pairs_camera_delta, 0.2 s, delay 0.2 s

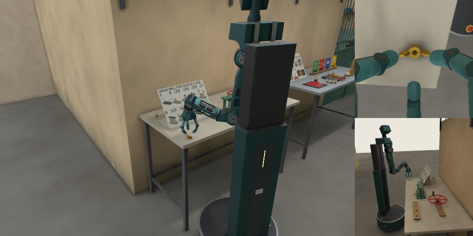R 76 81 1597, 3 91 42, 16 41 -90, 45, tips 0 -31 153, 27 15 152, -27 15 152. Base. Camera 797, -3 -91 -41

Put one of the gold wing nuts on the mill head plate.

position x=+2 y=+8 z=+4 rotation rx=-0.1 ry=-0.9 rz=-0.4 grip=+1 thumb thumb_x=+0 thumb_y=+0 thumb_z=-1 index index_x=+0 index_y=+0 index_z=+0 middle middle_x=+0 middle_y=+0 middle_z=+0 | base forward=+0 left=+0 turn_left=+0.0
